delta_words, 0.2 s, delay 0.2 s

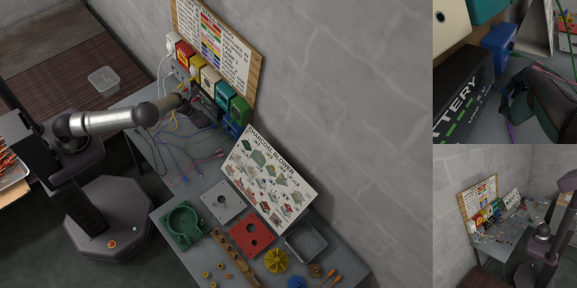R -14 1595 1057, 37 84 38, 67 4 -74, 0, tips 17 40 108, 19 51 107, 7 44 70, -10 41 61, -22 39 56. Base. Camera 1634, 1 87 50, 100 -1 0

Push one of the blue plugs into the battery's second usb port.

R left 7 down 5 near 18 tipnear 2 cw 8 tipright 2 open 10t500488499i498516501m500500502r500500502l500500502 B500500500
